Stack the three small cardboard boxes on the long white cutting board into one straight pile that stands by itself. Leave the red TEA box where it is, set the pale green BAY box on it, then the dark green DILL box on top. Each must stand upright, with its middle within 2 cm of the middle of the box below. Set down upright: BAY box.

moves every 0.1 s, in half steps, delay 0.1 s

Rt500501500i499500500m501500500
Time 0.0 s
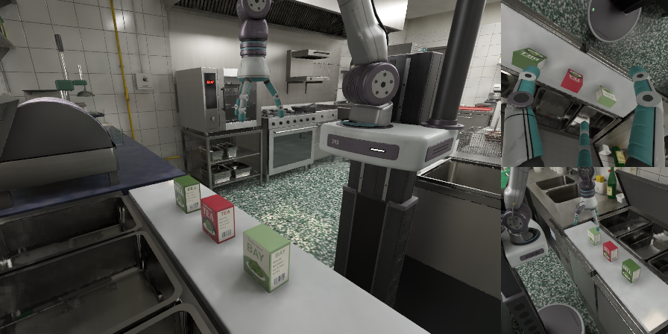C518 R503514401500600500562500421119t500431623i559534623m441534623e551430413

R500506484t500512500i490494500m510494500
R503516458
R504528429t500511500i491495500m509495500
R506538410t500507499i491495499m509495499
R505546403t500506500i491495500m509495500
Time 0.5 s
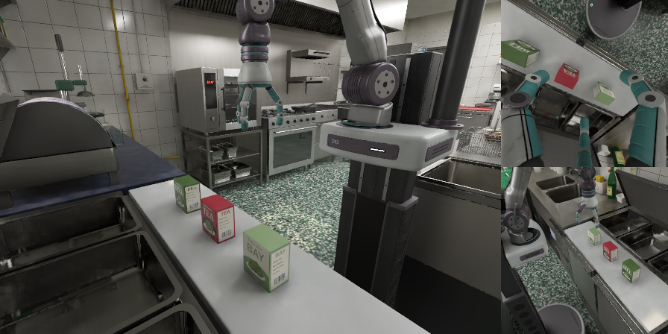C518 R504520387500600500562500421097t500445623i548528624m452528624e547433407

R505550403t500505500i492495500m508495500
R506554404t500505500i496498500m504498500
R506558407t500503500i499500500m501500500
R506564412t500506500i487493499m513493499
R504570417t500502500i499499500m501499500
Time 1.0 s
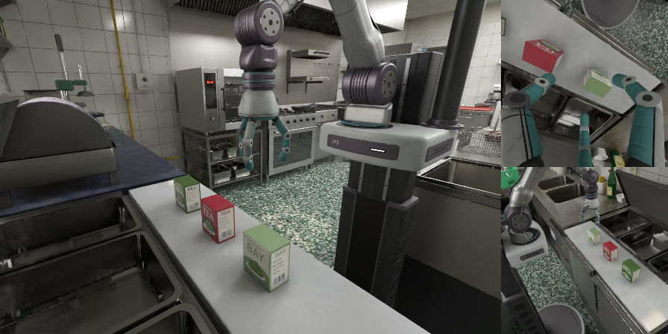C518 R506537359501600501562500421074t500453623i536521623m464521623e540443390

R504574429i497498500m503498500
R505576448t500501500i505503500m495503500
R502566469t500501500
R501550486
R500530497
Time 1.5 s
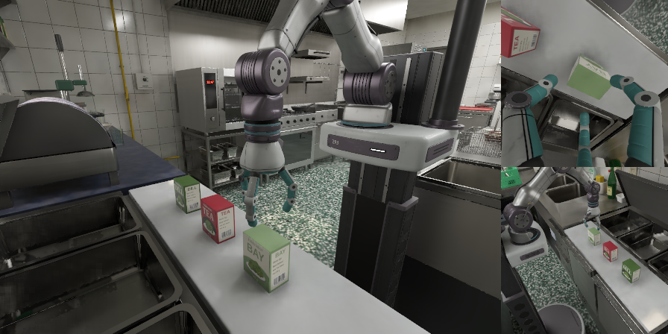C518 R506553348500600500562500421078t500454623i539523623m461523623e535456378

hold
R500502503
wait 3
R501498504
hold
R500498506
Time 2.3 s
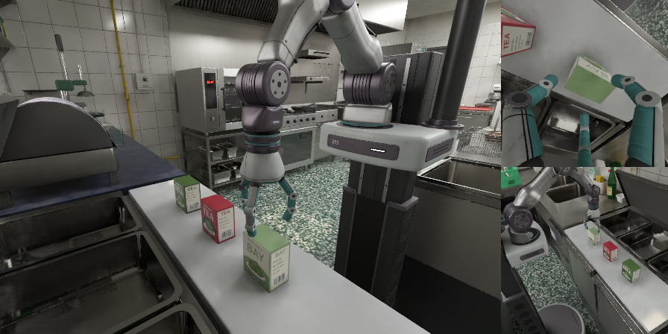C518 R506554348500600500561500421078t500454623i540523623m460523623e534457377

hold
hold
R500502503
R501518502
R501538502500498500500
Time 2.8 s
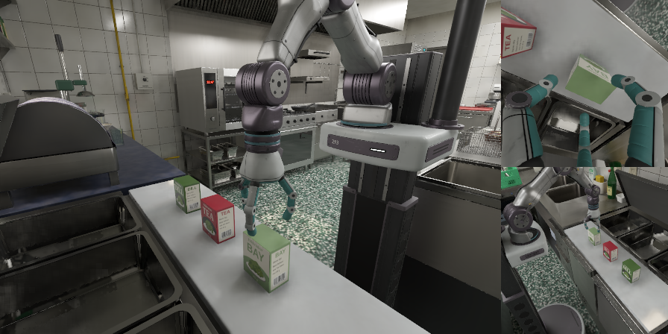C518 R506555348500600500561500421078t500454623i540523623m460523623e534458377

R501550502
R501552502
R501542502
R501530502
R500516503
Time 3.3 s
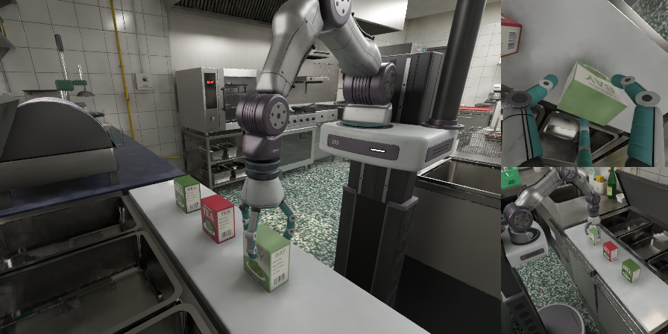C518 R506567348500600500562500422078t500454623i540523623m460523623e531466373

R500504503
hold
hold
Rt500506500i495497500m505497500
Rt500512500i490494500m510494500
Ri490494500m510494500
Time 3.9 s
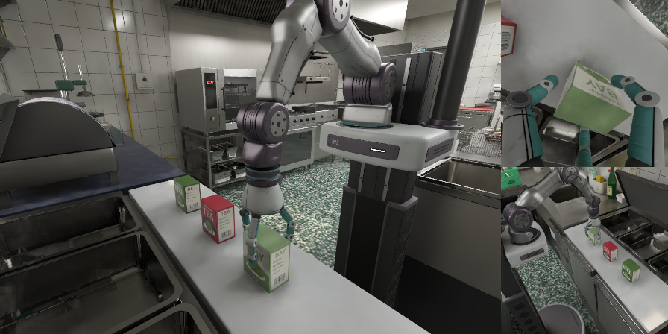C518 R506569348500600500562500422070t500459623i536521623m464521623e530467373

Rt500512500i490494500m510494500
Rt500502500i498499500m502499500
Rt500504499i494497499m506496499
Rt500507498i489494497m511494497
Rt500509497i488493496m513493496
Rt500508498
hold
Ri489494497m511494497
hold
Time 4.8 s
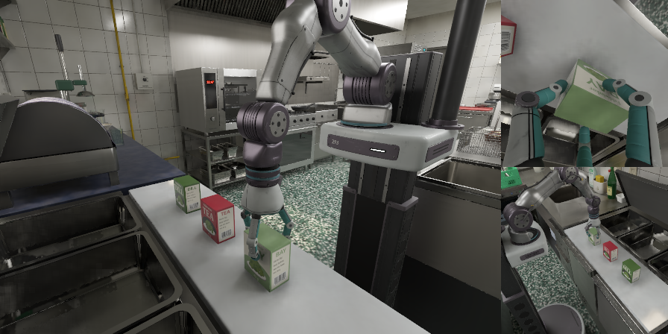C518 R506569348500600500562500422053t500468623i529517623m471517623e530467373

hold
R498472504
R495446507
R486426520
R475418535
R463422552
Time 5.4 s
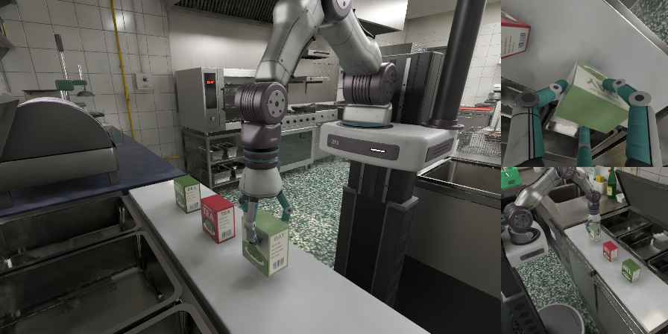C518 R503555352500600500562500422053t500468623i529517623m471517623e532457379

R454434562
R449446569
R446454572
R443466577500498500500
R443476577
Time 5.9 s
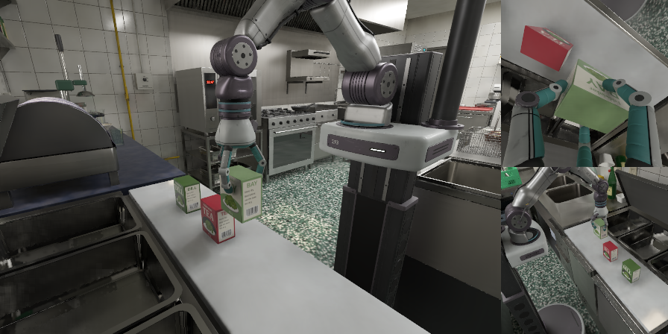C518 R491541367500600500562500422053t500468623i529517623m471517623e529450393

R447490573
R456502562
R469514543
R483522523
R494516511
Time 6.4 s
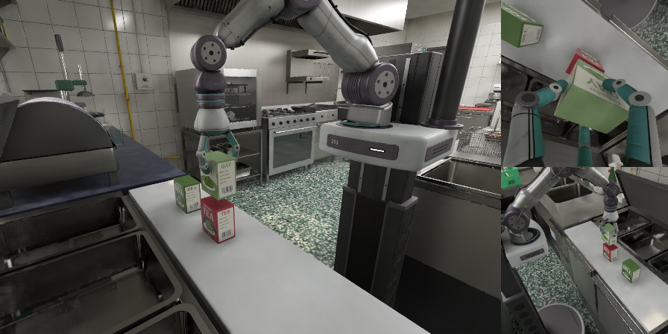C518 R479541383500600500563500422053t500468623i529517623m471517623e523454400

hold
hold
hold
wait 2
R503498500
hold
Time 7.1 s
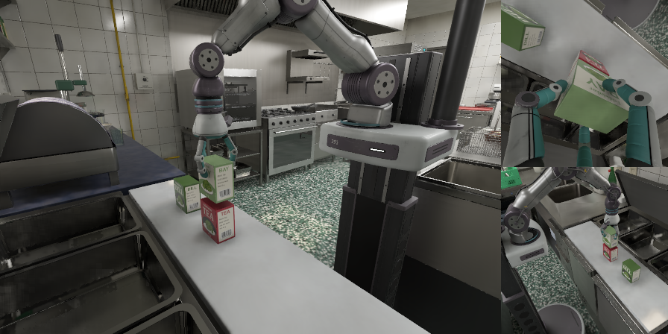C518 R479543383500600500563500422053t500468623i529517623m471517623e523454400

hold
hold
R500510503i489494497m512495497
R498520501i489494497m512495497
R498520501i489494497m512495497
R500514503i489495497m512495497
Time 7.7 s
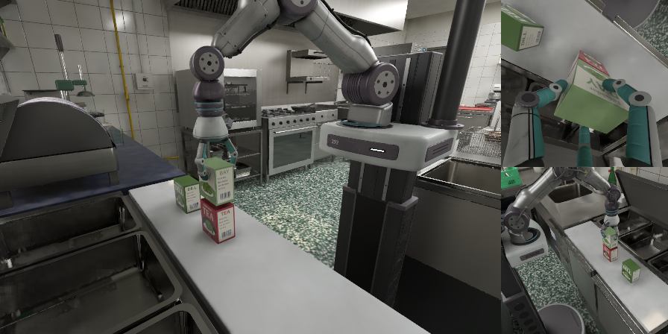C518 R478546383500600500563500422053t500468623i529517623m471517623e521456400

Ri489495497m512495497
Ri489495497m512495497
Ri489495497m512495497
Ri489495497m512495497
R501500502t500505499i491496498m509496498
Rt500502500i497499500m503499500
Rt500499500i501501500m499501500
Rt500497500i503502500m497502500
Rt500495500i504502500m496502500
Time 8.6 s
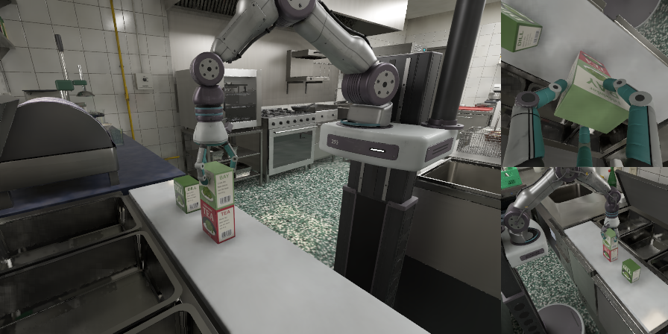C518 R478547383500600500563500422057t500467623i531518623m469518623e521456400

Rt500487500i511506500m490506500
Rt500489500i508505500m492505500
hold
Rm498501500
hold
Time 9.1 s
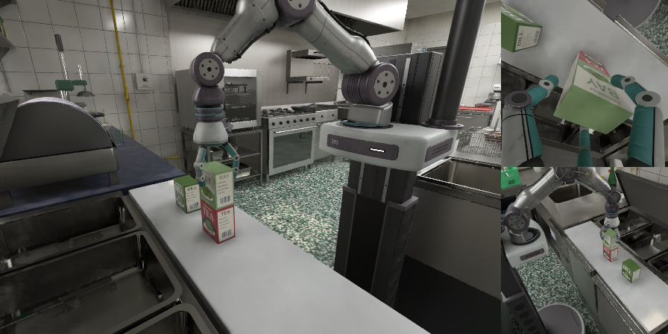C518 R478547383500600500563500422078t500455623i540523623m460523623e521456400

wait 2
R500472503
R497444505
R487434519
R475442535
R460466557
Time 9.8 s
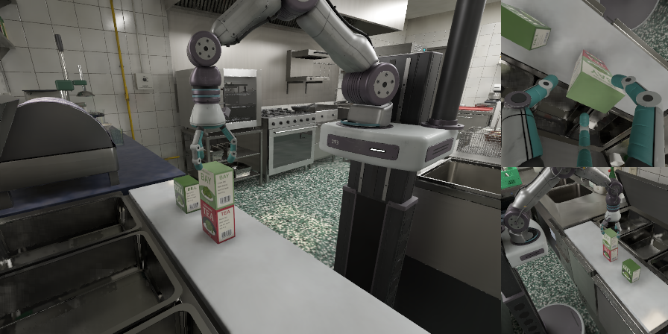C518 R476535387500600500563500422078t500455623i540523623m460523623e524452403

R444492573
R438516581
R440532583
R444544579
R447552573500502500500
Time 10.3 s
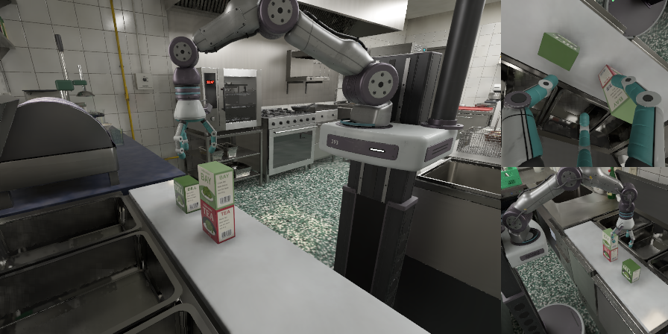C518 R458540409501600500563500422078t500455623i540523623m460523623e513464414

R455558561
R464558550
R478548533
R488536516
R495518507
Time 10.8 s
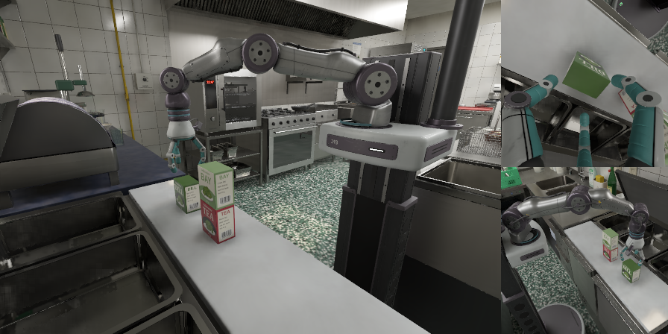C518 R451552418501600500562499422078t500455623i540523623m460523623e506482420

hold
R503500500
hold
R502502499
R500520500
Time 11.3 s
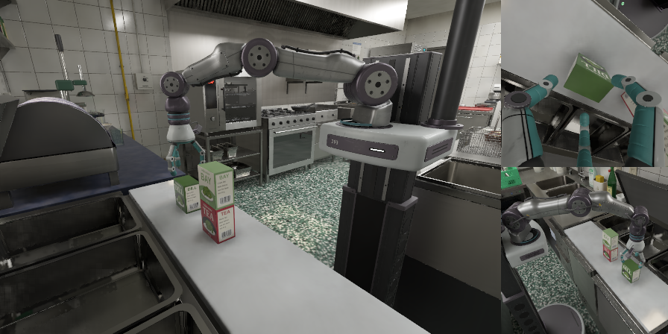C518 R451554418500600500562500422078t500455623i540523623m460523623e506483420

R501542502
R503554500
R503556500
R503546500
R501532502
